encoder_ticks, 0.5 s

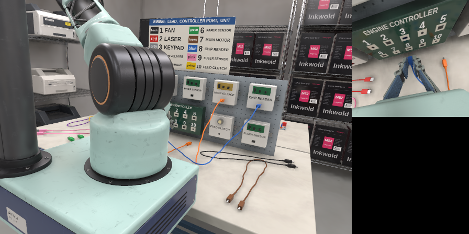R joints -69 59 -47 104 141 6 -88, 631 276 72, 71 -1 -70, -1 -100 0, 15. Torso joints 418. Base. Camera -254 -241 369, 85 46 -24, 49 -87 7
1258,2719,1516,3228,3654,2121,1050,15,418,0,0,2048

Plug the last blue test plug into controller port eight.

1301,2723,1537,3187,3634,2109,1055,0,418,0,0,2048
